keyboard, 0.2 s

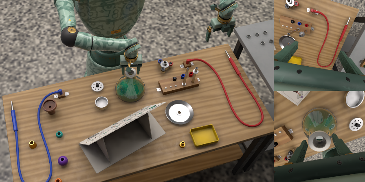R 15 1537 1122, 0 100 -1, -100 0 -9, 67. L 456 1367 1235, 0 100 0, 95 0 31, 110. Base. Camera 1719, 3 84 55, 100 -3 0

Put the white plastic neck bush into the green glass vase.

R> z6
